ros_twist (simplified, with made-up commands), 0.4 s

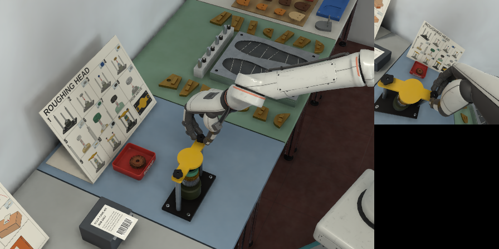R 577 243 202, 0 0 -100, 100 5 0, 19, tips 22 47 176, 34 88 178, 9 86 177, -14 57 87, -30 57 79. Base. Camera -92 1006 1350, 47 -49 -73, -72 -69 0

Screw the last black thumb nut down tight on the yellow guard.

twist: {linear: {x: 0.000, y: 0.003, z: 0.002}, angular: {x: 0.00, y: 0.01, z: -1.37}}
gripper: {position: 0.003}
thumb: {thumb_x: 0.004, thumb_y: 0.006, thumb_z: -0.004}
index: {index_x: -0.002, index_y: -0.004, index_z: -0.001}
middle: {middle_x: -0.001, middle_y: -0.003, middle_z: -0.002}
ring: {ring_x: 0.001, ring_y: 0.003, ring_z: -0.014}
little: {little_x: -0.002, little_y: 0.004, little_z: -0.010}
cmd_vel: {linear: {x: 0.000, y: 0.000}, angular: {z: 0.000}}
